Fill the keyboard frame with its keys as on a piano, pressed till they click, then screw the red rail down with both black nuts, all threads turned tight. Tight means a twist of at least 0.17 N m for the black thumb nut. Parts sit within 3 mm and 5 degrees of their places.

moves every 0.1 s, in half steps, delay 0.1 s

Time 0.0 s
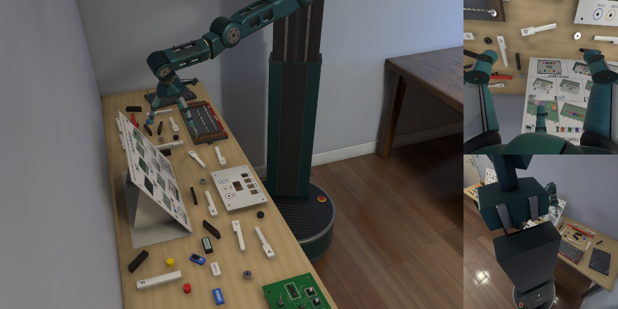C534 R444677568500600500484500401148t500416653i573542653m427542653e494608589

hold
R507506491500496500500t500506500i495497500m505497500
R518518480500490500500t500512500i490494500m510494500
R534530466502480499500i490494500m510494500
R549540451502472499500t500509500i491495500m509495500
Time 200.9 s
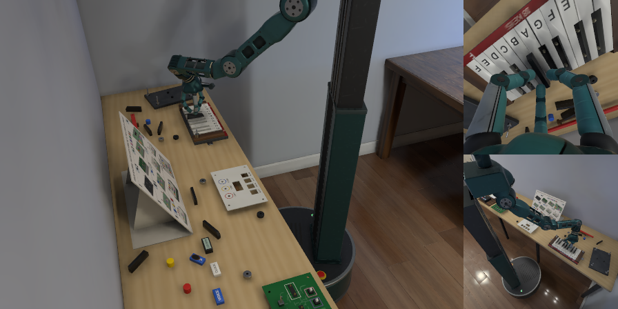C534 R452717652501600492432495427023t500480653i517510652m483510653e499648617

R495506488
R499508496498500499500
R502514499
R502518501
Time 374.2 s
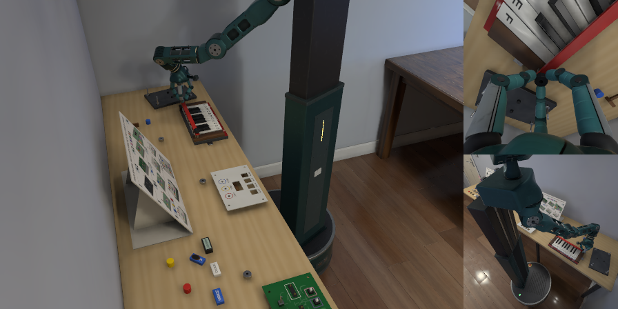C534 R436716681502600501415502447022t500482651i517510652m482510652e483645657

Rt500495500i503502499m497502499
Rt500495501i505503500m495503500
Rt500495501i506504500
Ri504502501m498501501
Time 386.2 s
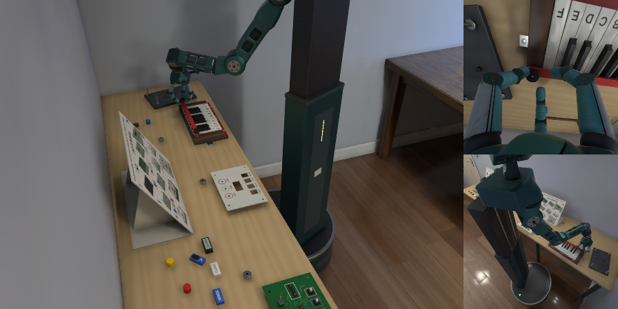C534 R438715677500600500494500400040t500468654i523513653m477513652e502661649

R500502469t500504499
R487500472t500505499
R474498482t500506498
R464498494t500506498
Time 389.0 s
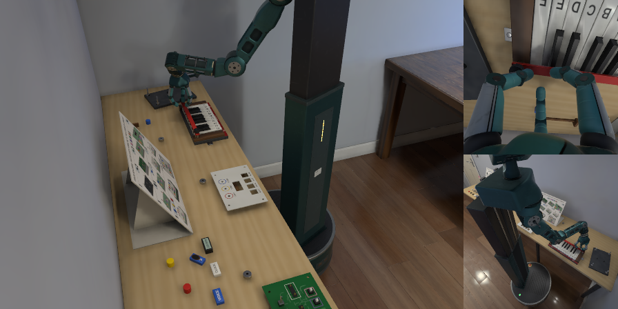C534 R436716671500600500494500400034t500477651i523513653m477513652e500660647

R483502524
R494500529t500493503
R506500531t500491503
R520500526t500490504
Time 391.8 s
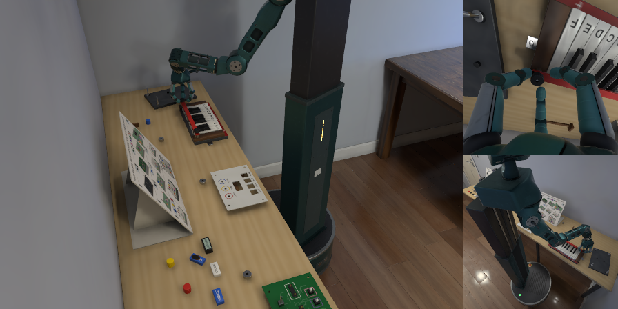C534 R436716681501600500515500401038t500472653i523513653m477513652e503661651

R505502497499420502500t500504499
R505500497499426502500
R504502501499442502500
R499504504500462500500t500502500
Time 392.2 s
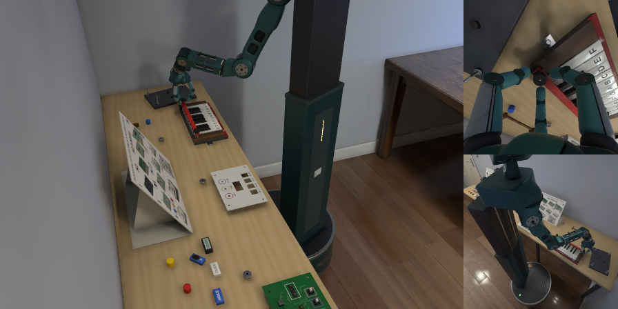C534 R436717681501600500566500425038t500472653i523513653m477513652e511665652

hold
R498500499500496500500
hold
hold
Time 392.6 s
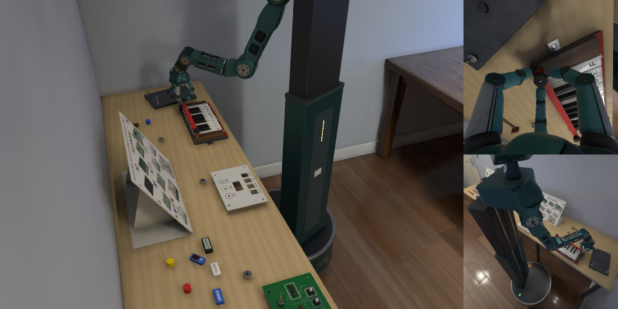C534 R435718681501600500578500437036t500474653i523513653m478513652e512666652

hold
hold
R498502501
hold
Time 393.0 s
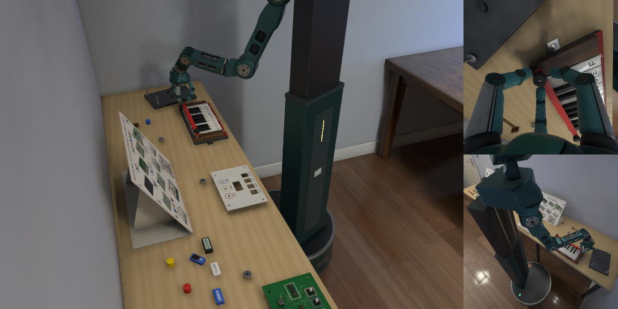C534 R436718681501600500578500437036t500474653i523513653m477513652e512666652

R498502499
Rm499501501
hold
Rt500503500i498499500m500500501
Rt500509500i493496500m505497501
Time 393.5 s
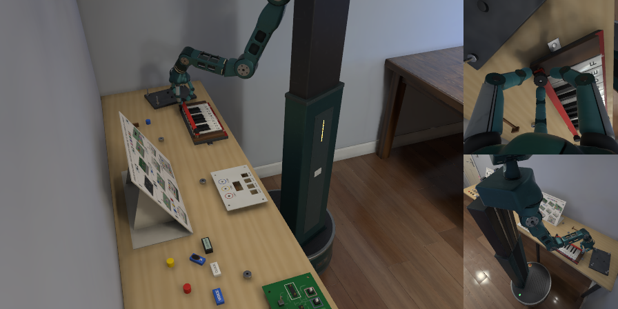C534 R435718681501600500578500437036t500474653i523513653m478513652e512666652

Ri492495500m507496501
Rt500507497i491495496m509495497
Rt500516491i480488488m521488488
R502502501500504500500t500524486i471483479m527484480
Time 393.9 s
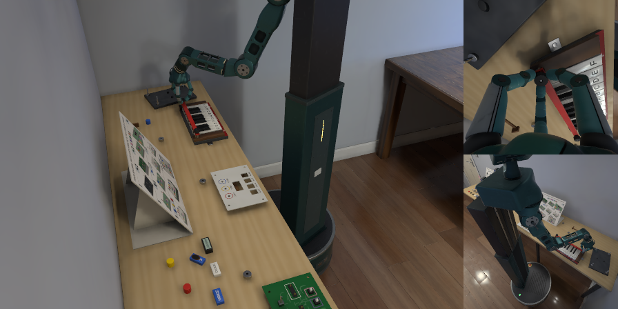C534 R435718681500600500578500437021t500481652i517510652m484509652e512666652

R500500500500510500500t500525485i470483478m528484479
R499498502500530500500t500526485i470482477m528484479
R499498502502554501500i470482477
R501498502502580501500i470482477
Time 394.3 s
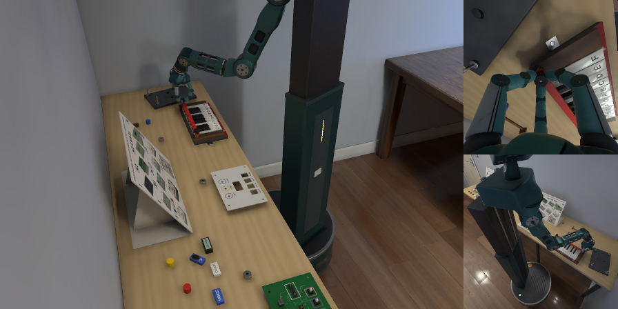C534 R435718681500600500567499426017t500483651i516509651m486508650e511665652

R502496501500600500500i470482477
R500496500500608500500
R500496500500610500500
R500496500500610500500
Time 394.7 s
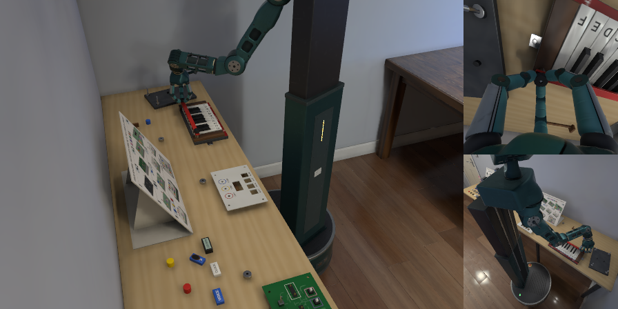C534 R435718681500600500501500400017t500483651i515509651m486508650e502661651

R500496500500608500500i470481477
R500494500502590501500i471482478m528483479
R500494500500568500500i472482478
R499494502500538500500i472482478m529483478
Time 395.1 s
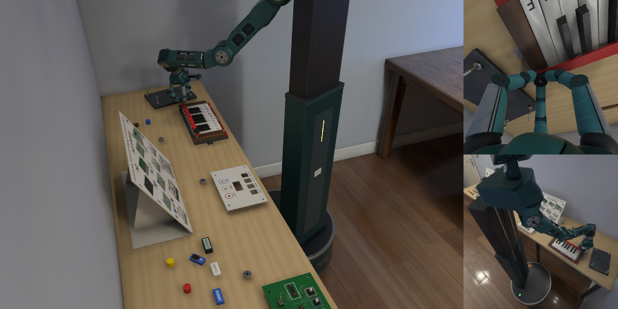C534 R435718681500600501437500423017t500482651i514508651m485508651e489652654

R499494502500516500500i472482478
Ri472482478m529482478
Ri472481478m529482478
Ri472481478m529482478
R498494499500512500500i472481478m529482478
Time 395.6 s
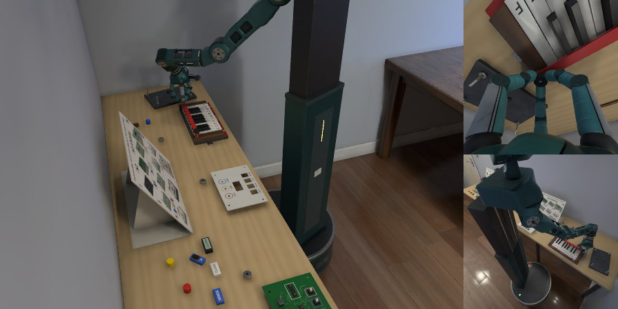C534 R435718681500600500428500430017t500483651i515508651m485509651e486649655

R498494499500522500500i472481478m529482478
R500496500500526500500i472481478m529482478
R500496500500526500500i472481478m529482478
R498494499499518502500i471481477m529482477
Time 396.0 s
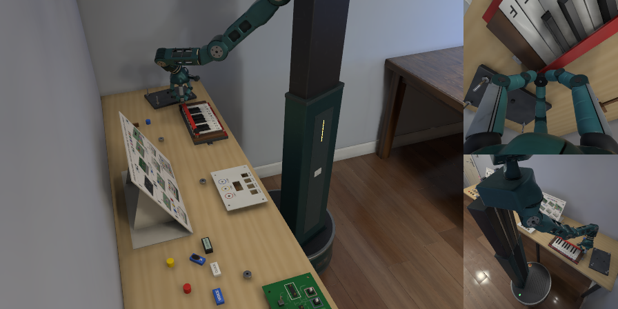C534 R436718681500600501421501439017t500484651i515509651m485509651e484646656

Rt500523486i471481477m529482477
Ri471480477m530482477
R496496499500502500500i471480477m530482477
Ri471481477m530482477
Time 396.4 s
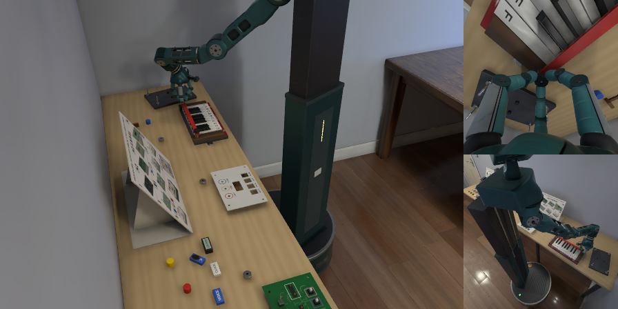C534 R436718682500600500417500445017t500484651i515509651m485509651e484646657

Ri471480477m530482477
R500500500500500500500i471481477m530482477
Ri471481477m530482477
Ri471481477m530482477
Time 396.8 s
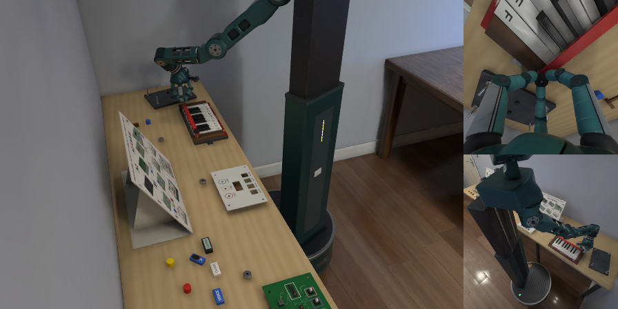C534 R436718682500600500417501445017t500485651i515509651m485509651e483645657

Ri471481477m530482477
R500500500500500500500i471481477m530482477
Ri471481477m530482477
Ri470481477m530482477
Ri470481477
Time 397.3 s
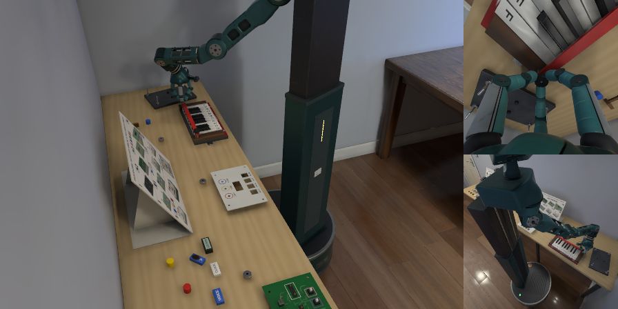C534 R436718682500600500417501444017t500485651i515509651m485509651e483645657

Ri470481477
R498498499500502500500t500512494i484489490m517490490
R498496499500504500500t500500501i499500500m501500500
R497496497t500499500i501500500m499500500
Rt500499500i501500500m499501500
R499498498t500499498i501500499m499501499
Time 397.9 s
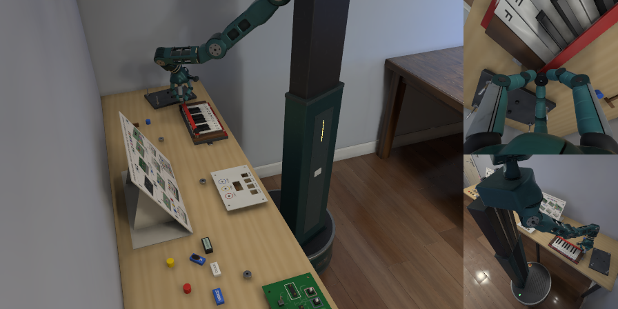C534 R435718681500600501416501445022t500482652i517510652m483510652e483645657

Rt500499499i501501500m498501500
Rt500491500i508504500m493504501
Rt500483500i512507500m488507501
Rt500485501i511506501
Rt500492500m492504500
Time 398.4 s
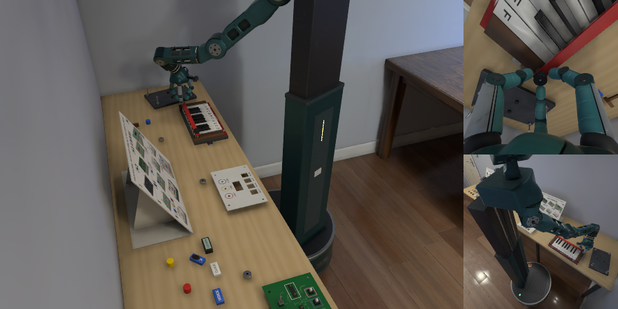C534 R435717681500600500416500445037t500473652i523513652m478513652e483645657

hold
Rt500501500
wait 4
R500498500
R500494500
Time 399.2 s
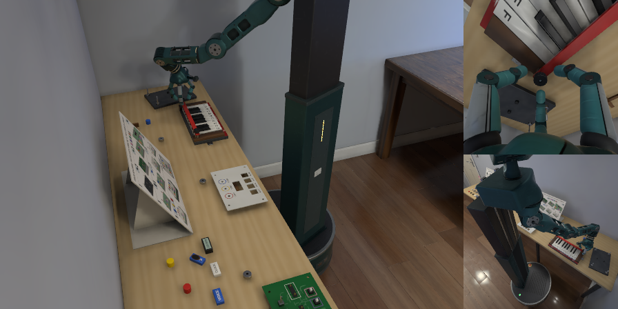C534 R435717681500600500416501445052t500465652i530517653m470517652e483645657

R500486500500488500500
R500474500500464500500
R500454500500442500500
R500434500500428500500
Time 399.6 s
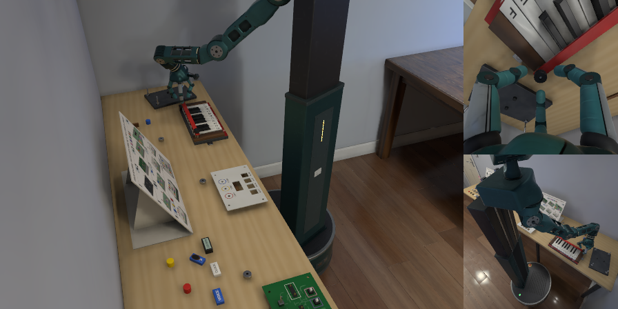C534 R435714681500600500423500436052t500465652i530517653m470517652e485648656

R502420499500424500500
R502412501500430500500
R500412500500440500500
R500420500500454500500
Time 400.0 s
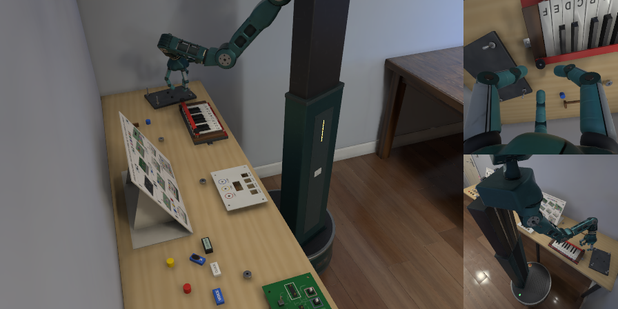C534 R435698681500600500466500406052t500465652i530517653m470517652e493655653

R500440500500468500500
R498460499501480498500
R498478499501490498500
R500490500
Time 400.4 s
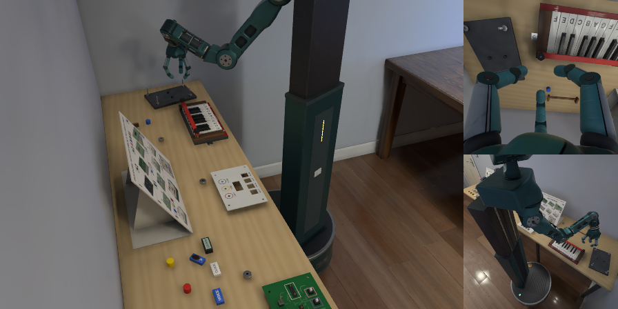C534 R435685681500600500491500400052t500465652i530517653m470517652e493655652

hold
hold
hold
hold
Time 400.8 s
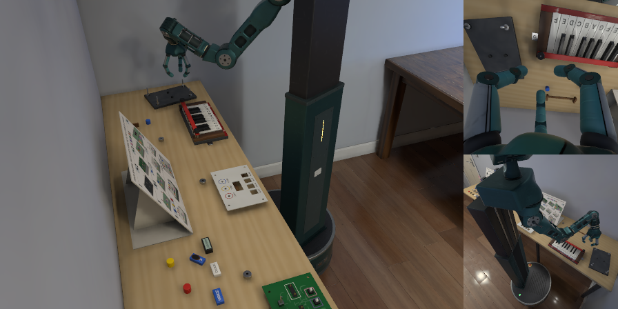C534 R435684681500600501492501400052t500465652i530517653m470517652e492654652

hold
hold
hold
hold
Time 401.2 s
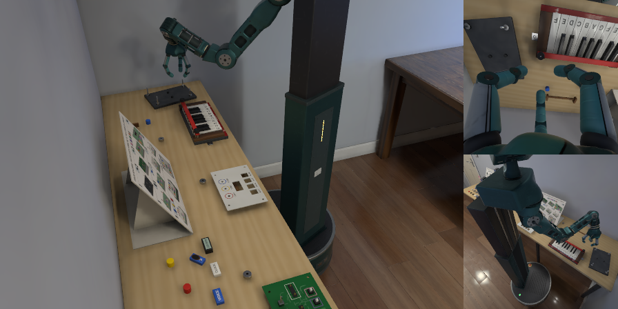C534 R435684681500600500492501400052t500465652i530517653m470517652e492654652

hold
hold
hold
hold
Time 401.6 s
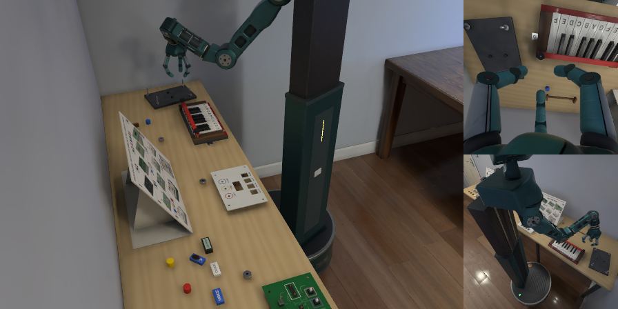C534 R435684681500600500492501400052t500465652i530517653m470517652e492654652

done
